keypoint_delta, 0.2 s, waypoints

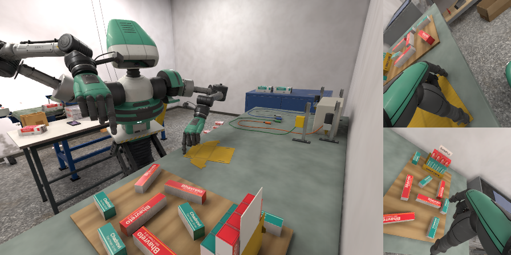R -231 146 463, 0 100 0, 62 0 -79, 72, tips 15 -12 123, 15 105 124, 6 44 74, -10 40 66, -22 39 60. L -17 364 758, 0 100 -1, 56 1 83, 65, tips 28 10 124, 20 -97 126, 6 -43 74, -10 -40 66, -21 -39 60. Base. Camera 376, -2 33 94, 100 5 0

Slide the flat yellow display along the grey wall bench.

R501501499496499505502499497t500500500i500500500m500500500r500500500l500500500 L499509501493499491509500515t494499501i500505501m500500500r499500500l500500500 B500500500
